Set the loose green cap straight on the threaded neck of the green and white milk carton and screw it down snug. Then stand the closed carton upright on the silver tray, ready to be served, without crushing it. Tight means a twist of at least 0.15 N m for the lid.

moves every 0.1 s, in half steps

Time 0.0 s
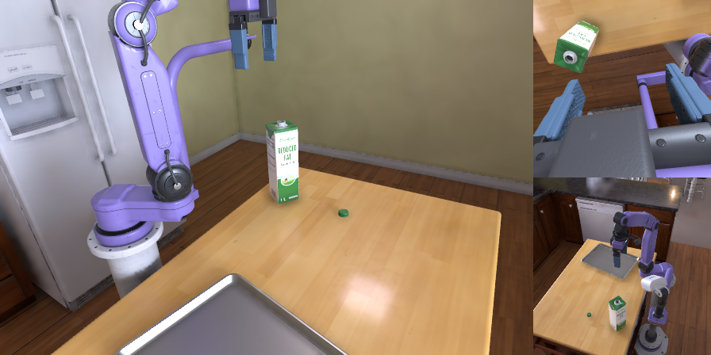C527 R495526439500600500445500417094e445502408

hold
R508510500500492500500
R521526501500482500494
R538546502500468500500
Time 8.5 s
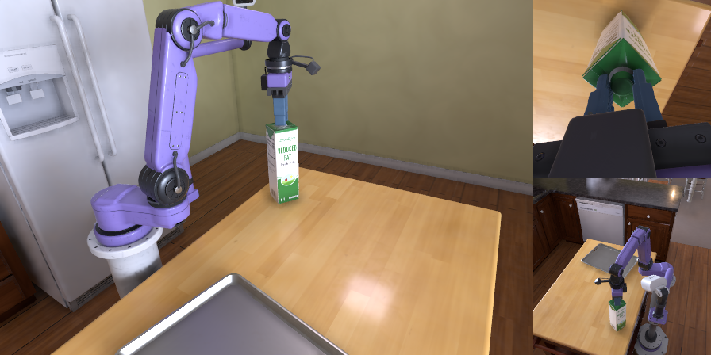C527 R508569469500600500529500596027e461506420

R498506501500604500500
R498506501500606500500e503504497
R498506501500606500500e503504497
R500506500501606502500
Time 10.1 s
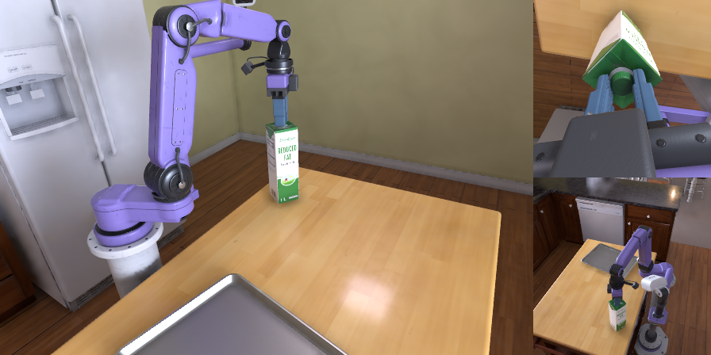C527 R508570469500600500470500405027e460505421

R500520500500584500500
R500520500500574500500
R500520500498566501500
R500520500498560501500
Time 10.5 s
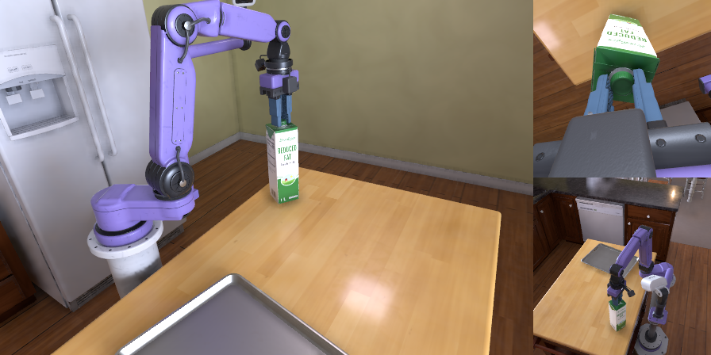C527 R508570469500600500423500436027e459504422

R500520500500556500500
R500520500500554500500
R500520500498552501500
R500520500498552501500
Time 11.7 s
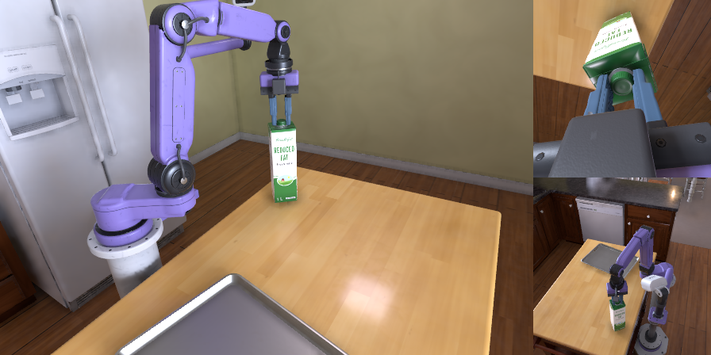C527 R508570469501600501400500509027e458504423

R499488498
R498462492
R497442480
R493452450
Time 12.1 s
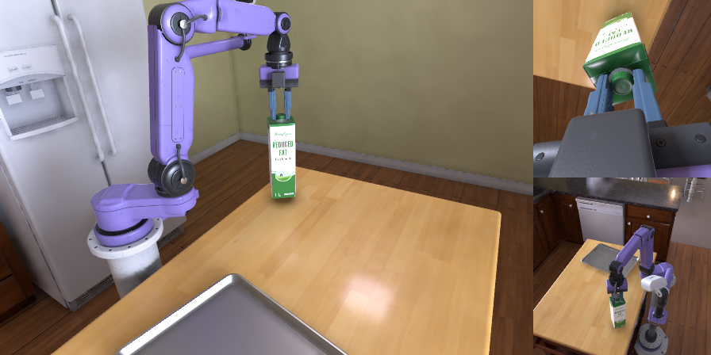C527 R507564467499600500401499510027e457503422

R489470420
R484484405e461494434
R482490403
R482494403
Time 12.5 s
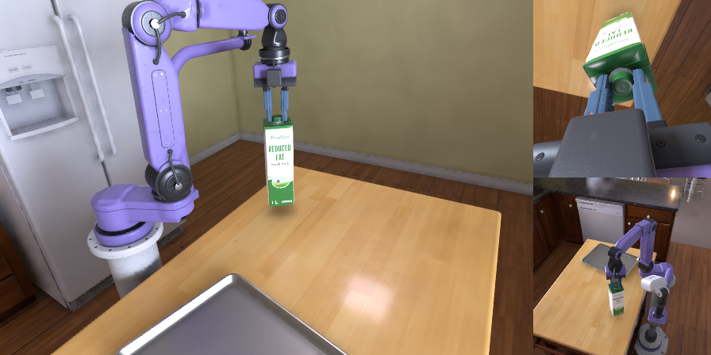C527 R504561448500600500401500510027e449502409

R484494405
R484494403
R482494403
R482494405
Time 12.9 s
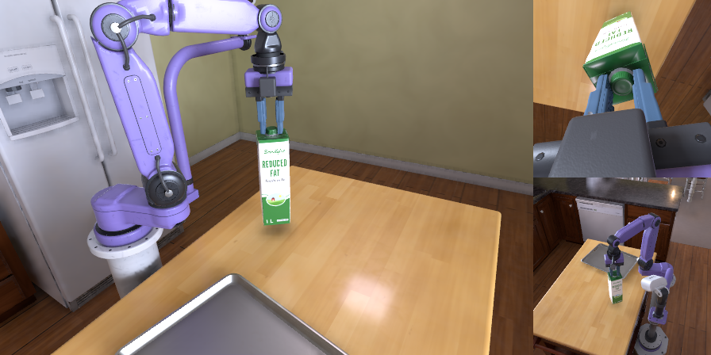C527 R501561426500600500401500510027e439502399

R484494405
R484494405
R484494403
R484494403
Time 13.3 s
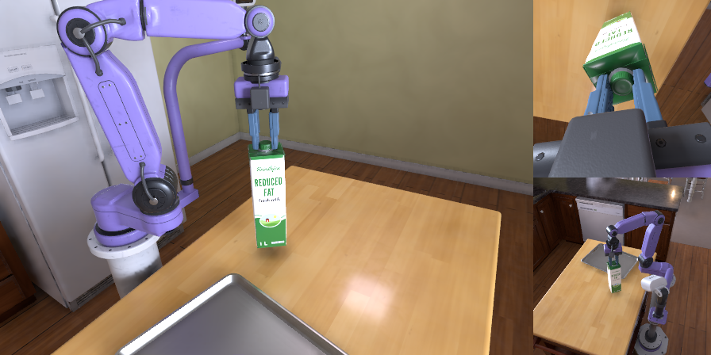C527 R497561405500600501400500510027e431503394

R484494403
R482494405
R482494405
R484494405e493498483
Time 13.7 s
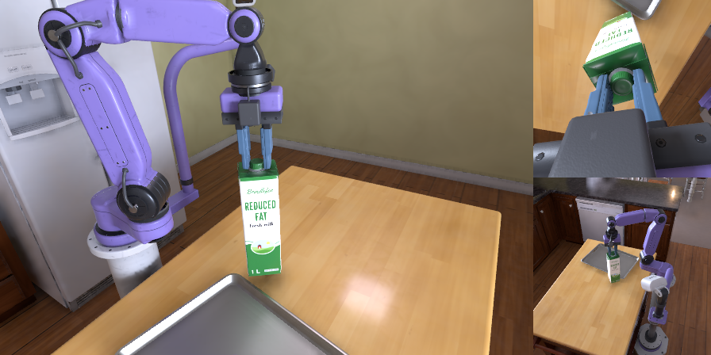C527 R493561384500600501400500510027e427503392

R484494405e499496480
R484496405
R484496405
R484494403
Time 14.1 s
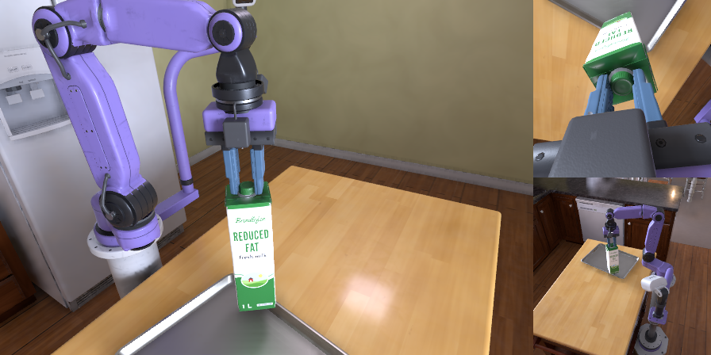C527 R490561363500600501400500510027e427502387

R484494403
R485494407
R485498413
R488510433
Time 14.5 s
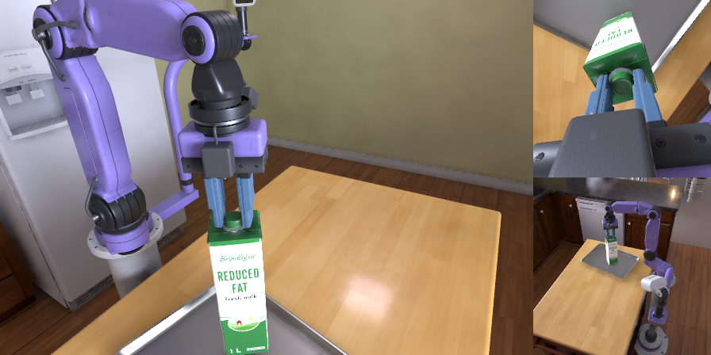C527 R487561342500600501400500510027e432502381

R492522455
R496524478
R498520492
R500516500
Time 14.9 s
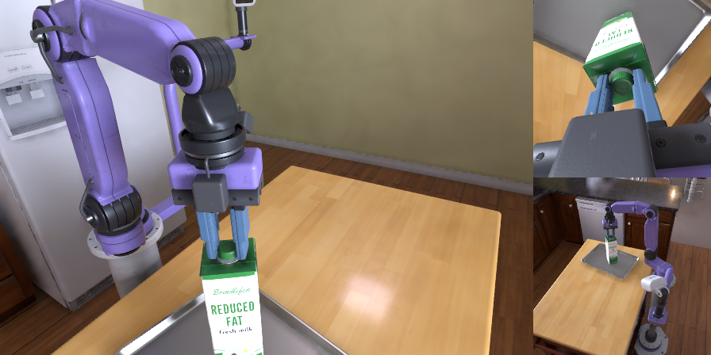C527 R486567336500600500400500510027e433502377

R500512500
R501504502
R501500502
hold
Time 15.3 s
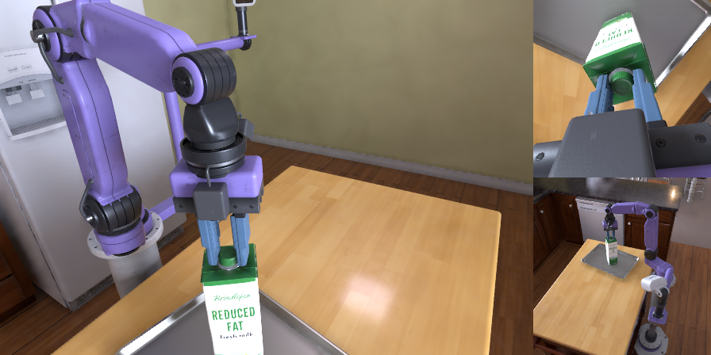C527 R486569336500600500401500510027e433502377

hold
R500502500500500500518
R500498500
R501486502
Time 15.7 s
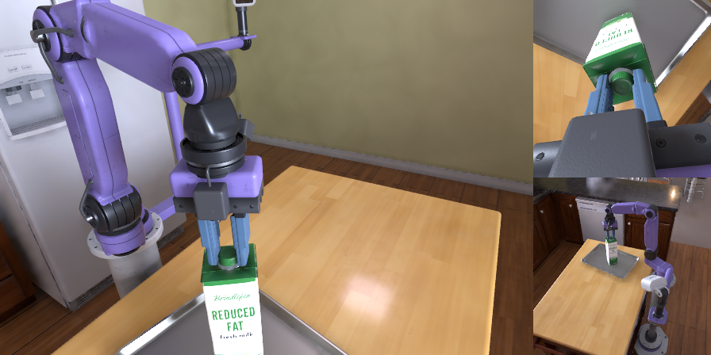C527 R486569336500600500401500510027e433503377

R501470502500500500540
R497450503499500498540
R492442508500500500533
R487440514
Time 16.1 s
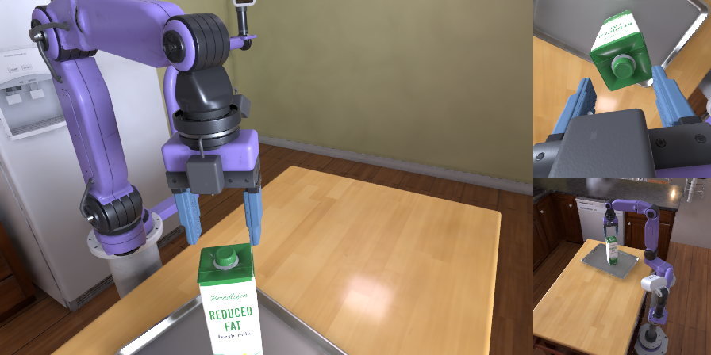C527 R485560337500600500401500510067e432502379

R487444514500500500528
R489456511
R492470508
R495484504
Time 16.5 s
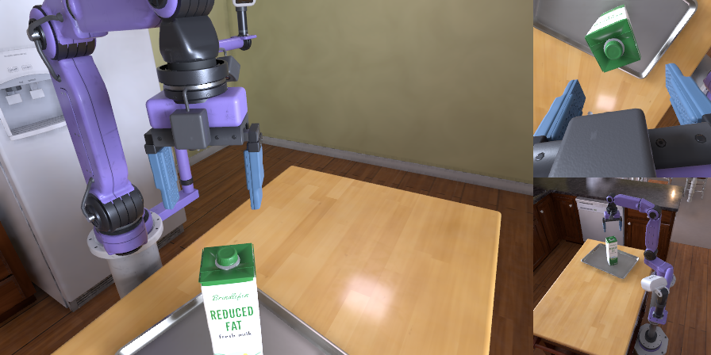C527 R482550339500600500400500510094e430502381

hold
R500500500
hold
hold
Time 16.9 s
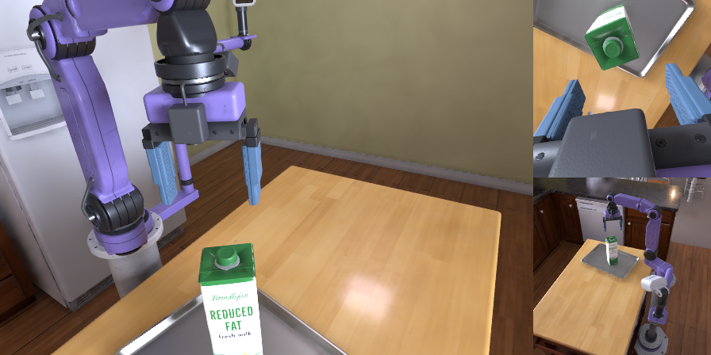C527 R482549339500600500401500510094e430502381

hold
hold
hold
hold
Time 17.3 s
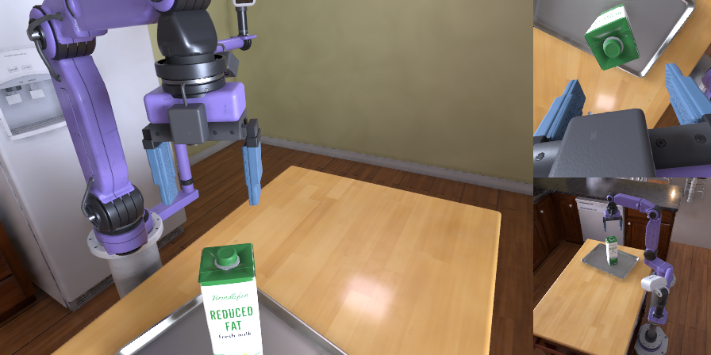C527 R482549339500600500401500510094e430502381

hold
hold
hold
hold
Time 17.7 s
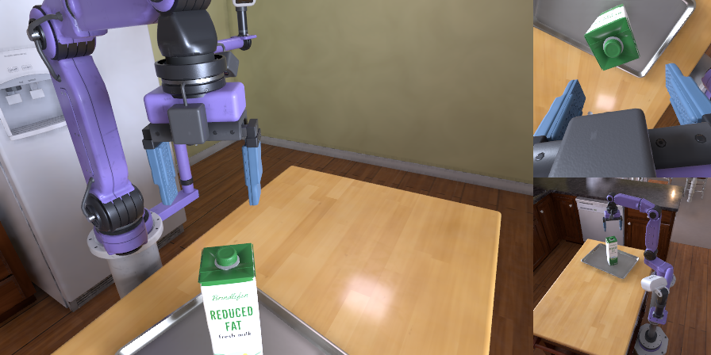C527 R482549339500600500401500510094e430502381

hold
hold
hold
hold
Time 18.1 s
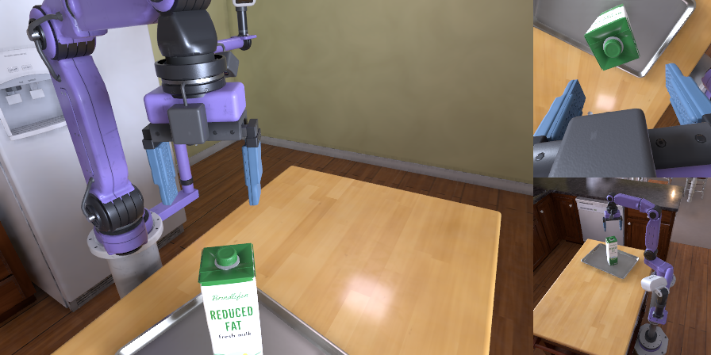C527 R482549339500600500401500510094e430502381

hold
hold
hold
hold
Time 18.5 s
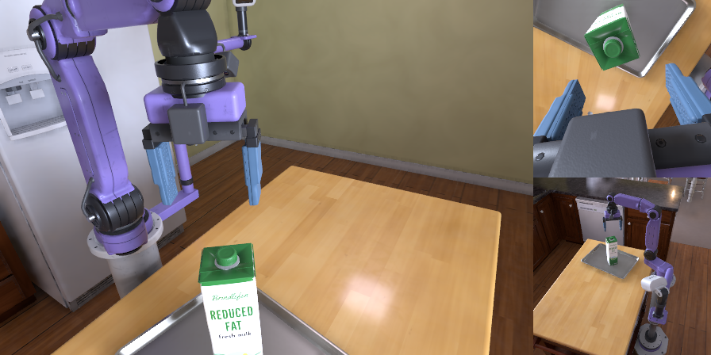C527 R482549339500600500401500510094e430502381

done
